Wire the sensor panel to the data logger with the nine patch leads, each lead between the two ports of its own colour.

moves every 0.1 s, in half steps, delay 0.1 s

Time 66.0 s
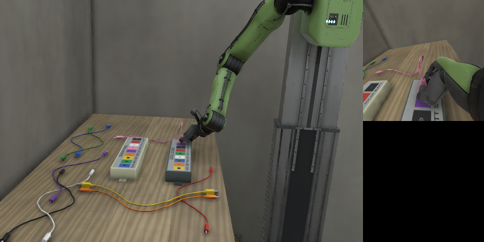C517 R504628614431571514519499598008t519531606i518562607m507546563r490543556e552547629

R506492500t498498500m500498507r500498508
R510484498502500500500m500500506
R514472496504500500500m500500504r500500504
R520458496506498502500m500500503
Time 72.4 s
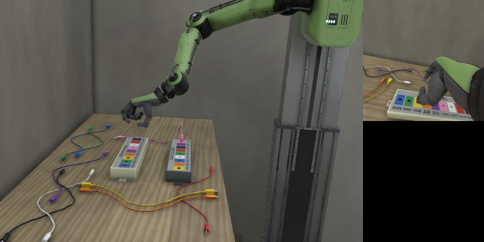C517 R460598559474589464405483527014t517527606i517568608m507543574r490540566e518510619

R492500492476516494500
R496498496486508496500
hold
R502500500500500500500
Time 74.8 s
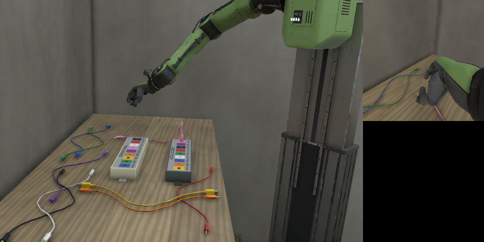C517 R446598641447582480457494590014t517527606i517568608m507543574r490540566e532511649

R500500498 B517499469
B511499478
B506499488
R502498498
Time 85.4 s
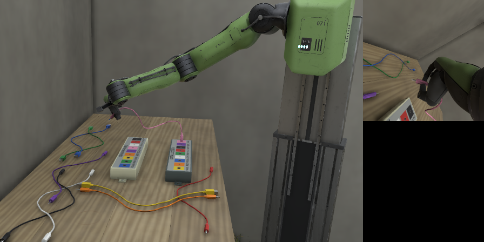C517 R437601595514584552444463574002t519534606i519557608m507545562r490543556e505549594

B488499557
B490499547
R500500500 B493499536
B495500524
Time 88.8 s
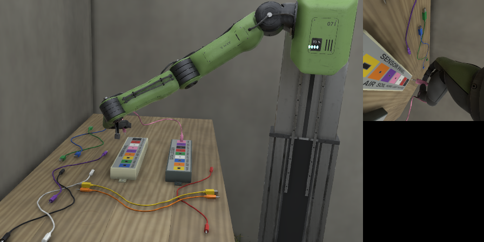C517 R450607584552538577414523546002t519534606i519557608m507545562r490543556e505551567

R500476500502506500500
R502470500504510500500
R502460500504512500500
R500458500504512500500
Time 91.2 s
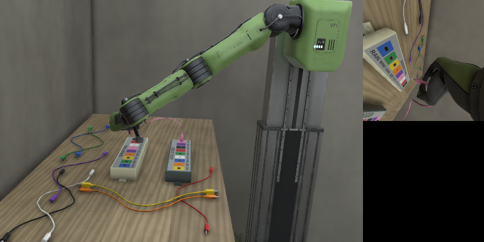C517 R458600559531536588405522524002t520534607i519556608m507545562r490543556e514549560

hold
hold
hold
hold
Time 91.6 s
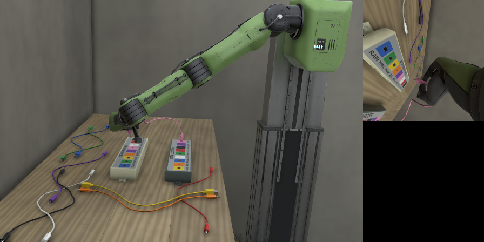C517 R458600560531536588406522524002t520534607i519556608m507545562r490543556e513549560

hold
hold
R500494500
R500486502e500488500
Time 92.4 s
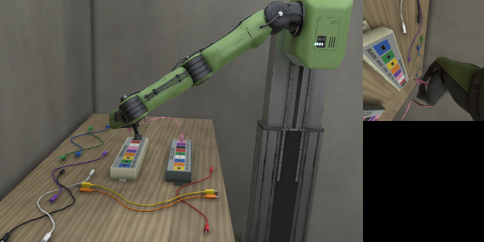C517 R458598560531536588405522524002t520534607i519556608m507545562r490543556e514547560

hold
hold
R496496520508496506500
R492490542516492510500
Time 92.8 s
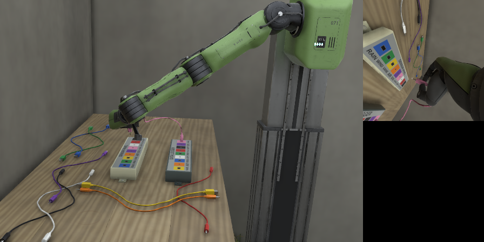C517 R458598560530535588405521524002t520534607i519556608m507545562r490543556e514547560

R491480562526488512500
R491472568530484510500
R494472554532478498500t500509496
R494476536530472488500t500510495i502491494
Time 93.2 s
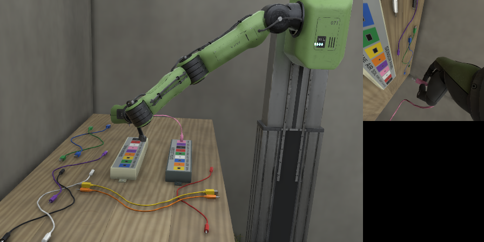C517 R455593573518519596402510517002t520534607i519556608m507545562r490543556e511547572

R498482522528466486500t500509496i501492495
R504486518524464492500
R508492530520466500500
R510500542512474508500
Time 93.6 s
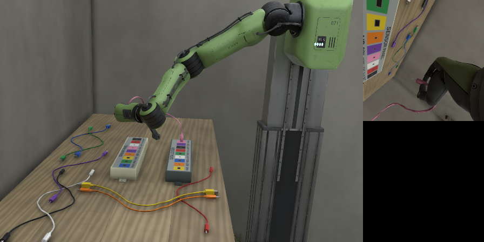C517 R454588578493499600402517494002t519534606i519556607m507545562r490543556e508544585

R508516540498500514500
R504532532484522518500
R500544518482522512500
R500546510484510504500
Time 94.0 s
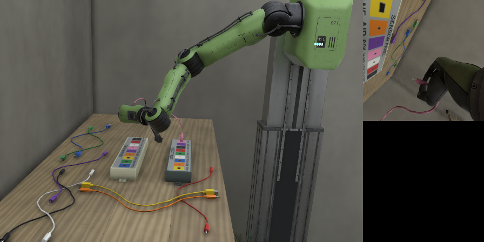C517 R456593587496502600400506496002t519534607i519556607m507545562r490543556e509544591

R500540508488502498500
R500532506492498496500
R502520502
R500508498498498498500
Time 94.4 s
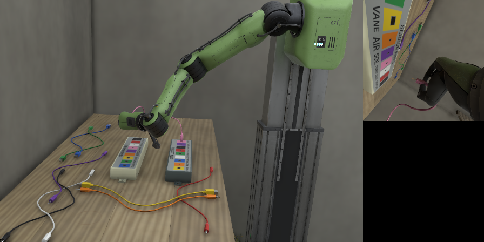C517 R456601588498509600400507497002t519534607i519556607m507545562r490543556e512548589

hold
R500498500
R502500502500500502500
R504514502492498504500
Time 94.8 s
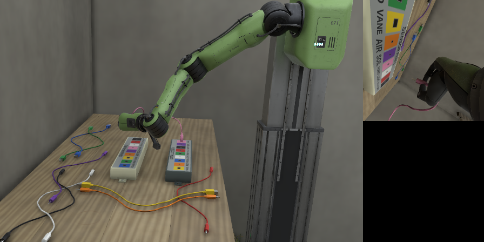C517 R455602588497510599400507496002t519534607i519556607m507545562r490543556e512549590

R506528504486494506500
R504534506484494506500
R504534506484494506500
R504532506486494504500
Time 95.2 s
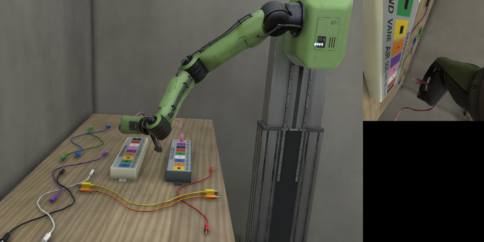C517 R456608589493519598400503492002t519534607i519556607m507545562r490543556e513550592

R504530504486496502500
R502528502488496502500
R500526502490496500500
R500526504492496498500
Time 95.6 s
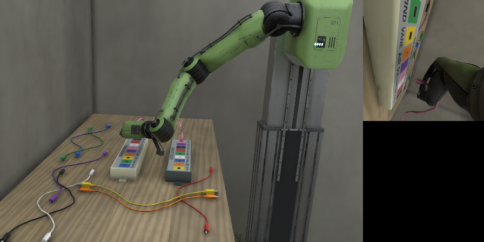C517 R456615589489528595401500489002t519534607i519556607m507545562r490543556e514551594

R500524502492498498500
R500514502
hold
hold
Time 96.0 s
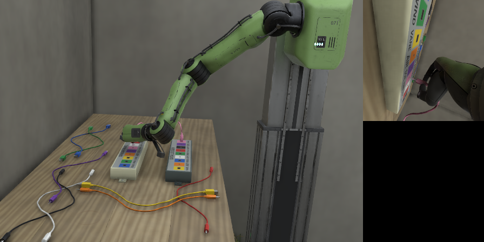C517 R456619590488532594401500488002t519534607i519556607m507545562r490543556e515552595

hold
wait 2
R500504500
R500508500498500500500
R500510500498504500500
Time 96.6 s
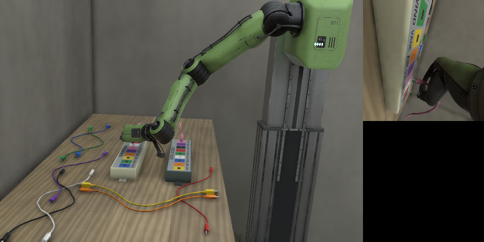C517 R456619590488533594401500488002t519534607i519556607m507545562r490543556e515552594

R500510500498508500500
R500508500500508500500
R500506500500506498500
R502504500
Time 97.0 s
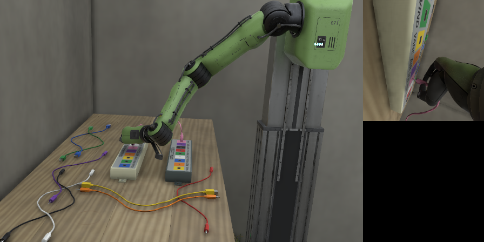C517 R456621590493534594400501492002t519534607i519556607m507545562r490543556e516554592

R502502500500502500500
hold
hold
Rt500510495i502491495
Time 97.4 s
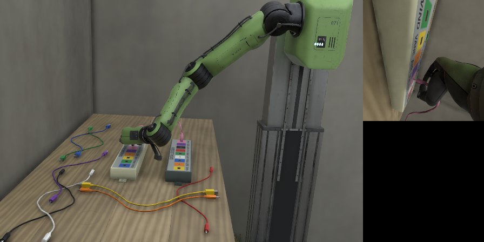C517 R456622590495534594400501494002t519534606i519556607m507545562r490543556e517555591

Rt500513493i502488493
R498506502500504500500t501515492i503487492
R498510504498508498500t501516491i502484489
R502510502t501517491i501483488
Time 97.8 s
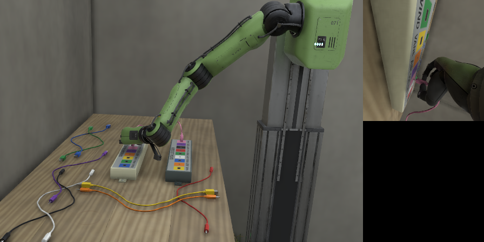C517 R456622590496534594400501495001t519535606i521557608m507545562r490543556e517555590

R502506500t503518490i504483488
R500502502500500500500
hold
hold
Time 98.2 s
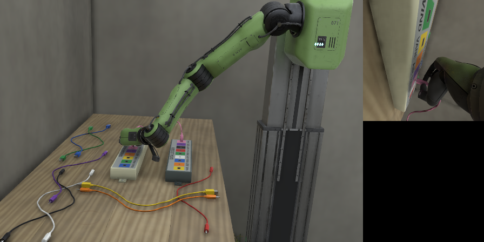C517 R456623590498535594400502498001t518535606i519556607m507545562r490543556e517556589

R500508504500502500500t503520488i504481487
R500512506498504498500t503522486i505479485
R502512504t504522486
hold
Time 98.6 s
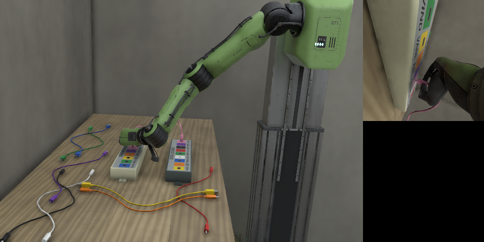C517 R456624591500536593400502499000t516535605i519556607m507545562r490543556e518556588

hold
R504512504
R506514506
hold
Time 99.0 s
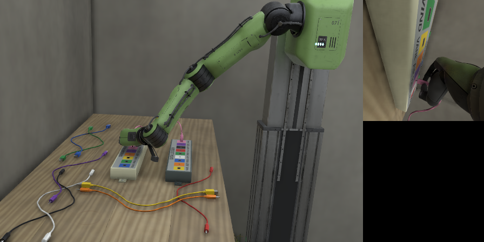C517 R456624591500536593400502499000t516536605i519557607m507545562r490543556e518557587

hold
hold
hold
R506514506
R508516508
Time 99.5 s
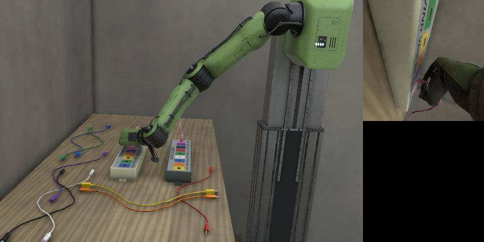C517 R456624591500536593400501499000t516536605i519557607m507545562r490543556e518557587

R506510508
hold
hold
R504506504t501511494i502488494
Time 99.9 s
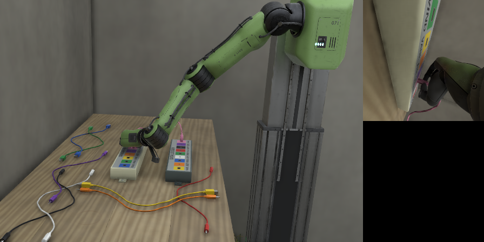C517 R457625591500537593400502499000t517536605i519557607m507545562r490543556e518557588

R502502502502500500500t500500501i500499500
Rt500499500i499501500
R502504502t500497501i497502499
Rt500496500i499502499
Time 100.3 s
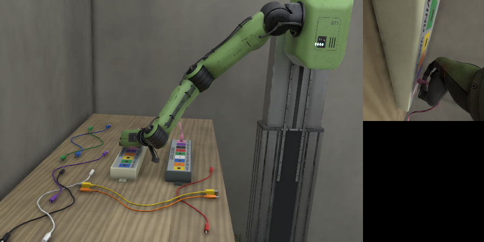C517 R457625591500537593400501499002t517535606i519559608m507545562r490543556e518557588

Rt500492500i499508499m500499503r500499502
Rt500493500i498509500m500499507r500498506
R502498498t500496500i499506500m500498507r500498508
R502492490500502502500t500499501m499500506r500498506
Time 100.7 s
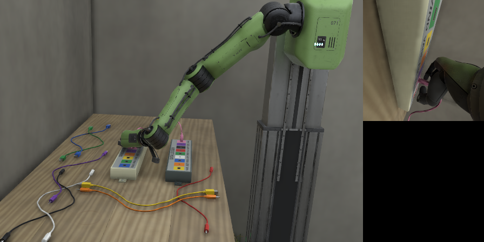C517 R457626591500536593400502499013t517527606i518566607m507544566r490542558e518557588

R504482482502504504500m499500505r500499504
R502466472502506506500i500499501r500500503
R502450468504508508500
R502424468510514512500m500500501
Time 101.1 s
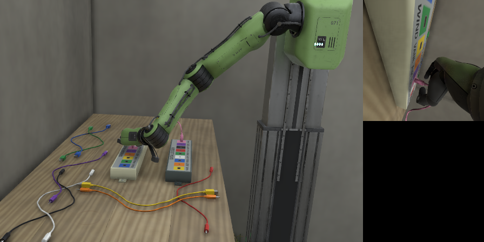C517 R457622588502536593400499502014t517526606i517568607m506543573r490540565e517556586

R500404474516514514500
R500404482520496510500
R500416488524474502500
R502430494528458494500
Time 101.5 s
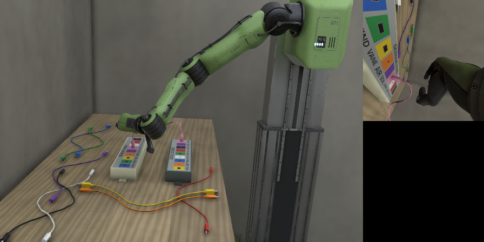C517 R457603581503526596401490506014t517526606i517567608m506543574r490540566e512550585

R504442494528452490500
R504452492528458490500
R502460490524466492500
R502476492516482496500
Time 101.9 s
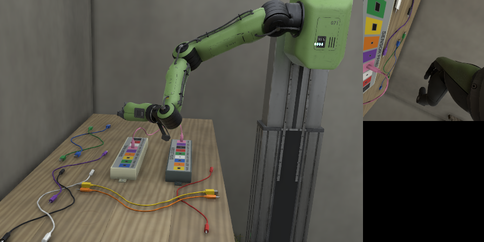C517 R456589580472507596404498472014t517526606i517567608m506543574r490540566e506537594

hold
hold
R500500500500500500500
R500500500
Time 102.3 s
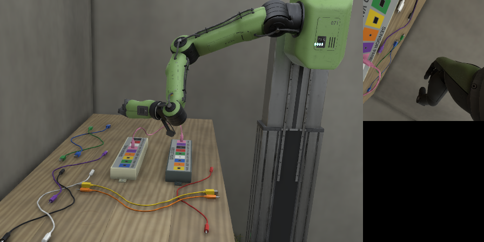C517 R456586579464501593407503464014t517526606i517567608m506543574r490540566e504533595

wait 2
R500490500e500490500
R500474500e500474500
R500458502e500460500
R502450502e500454500
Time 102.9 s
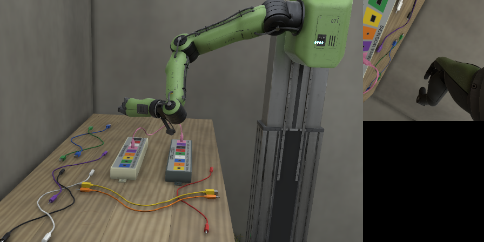C517 R456583578464501593407503464014t517526606i517567608m506543574r490540566e504530595

R502454502e500456500
R500466500e500464500
R500482500e500482500
hold
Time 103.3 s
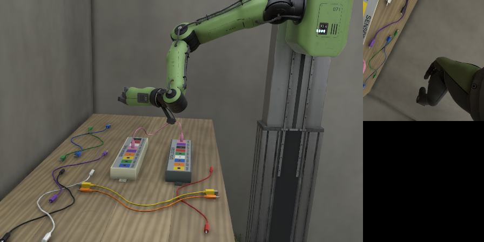C517 R456574579464501593407502464014t517526606i517567608m506543574r490540566e504521595

hold
R502506486490492502500
R506510472476482504500
R508514458462478506500
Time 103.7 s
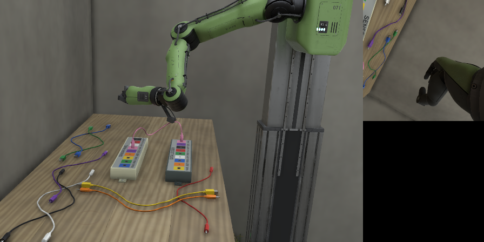C517 R456574577462504593407501462014t517526606i517567608m506543574r490540566e504520595

R508518450452476506500
R508520444446474504500
R508522442446474500500
R510524442446476494500
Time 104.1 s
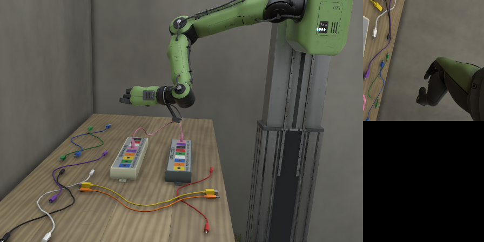C517 R457579567446531578416482449014t517526606i517567608m506543574r490540566e502515594

R510524442446478492500
R508524440446480488500
R507524438446484484500
R507524438444488480500
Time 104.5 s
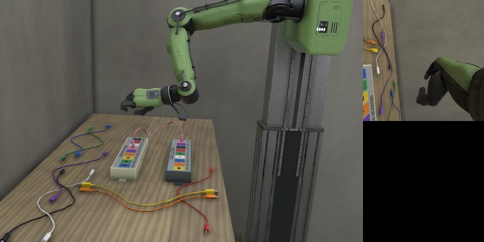C517 R458585553437561549424465446014t517526606i517567608m506543574r490540566e499508591

R508524440446492478500
R508524446450496476500
R506520452456498476500
R504516462466500478500
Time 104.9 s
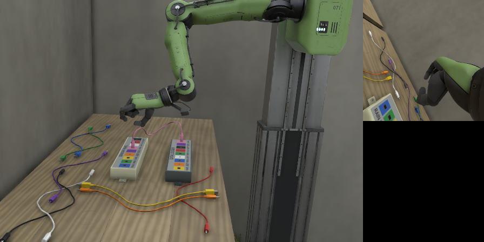C517 R460591539447583516420457457014t517526606i517567608m506543574r490540566e498502585

R504512472476500484500
R504506484486500490500
hold
R500500500
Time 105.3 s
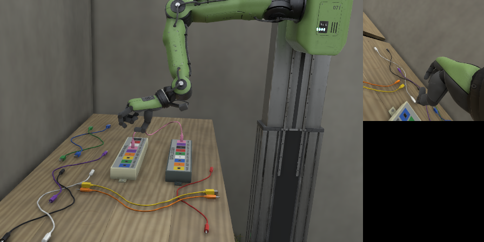C517 R461594531457590499415460465014t517526606i517567608m506543574r490540566e497500583

hold
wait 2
B500500497
B501500489
B503500477
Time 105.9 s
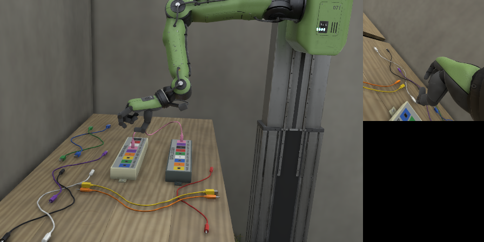C517 R461594532458591499415460466014t517526606i517567608m506543574r490540566e497500583

R500500502 B504500464
B505500453
R500500504 B505500444
B506500437
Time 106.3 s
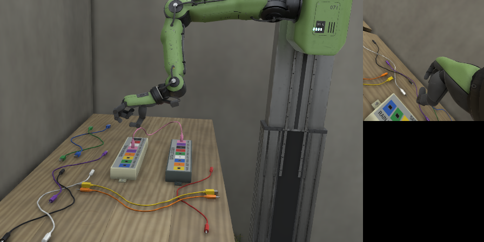C517 R454594550458591504412460476014t517526606i517567608m506543574r490540566e496500594

R500500502 B507500431
B508499426
B508499423
B508499423
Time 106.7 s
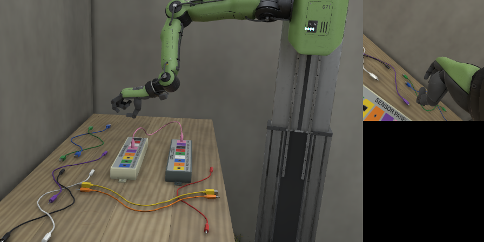C517 R447594585460591513409460495014t517526606i517567608m506543574r490540566e497499617

B508499425
B507499427
B506499433
B506500441
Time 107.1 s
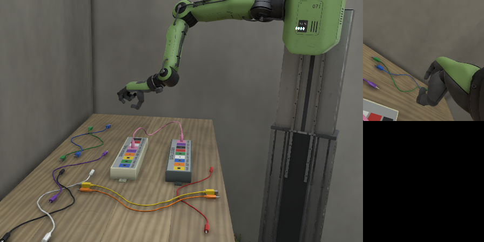C517 R447594622464591522410460516014t517526606i517567608m506543574r490540566e504499642

B506500450
R500498496 B505500459
B503500469
B501500481
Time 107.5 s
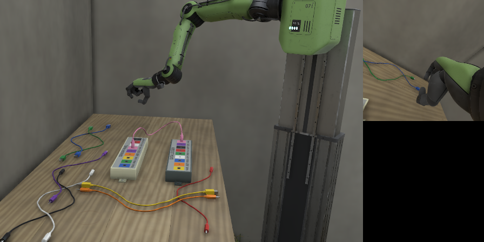C517 R452594644467591527413460529014t517526606i517567608m506543574r490540566e511499658

B501500494
R500498498 B507500505
B518500515
B530500524
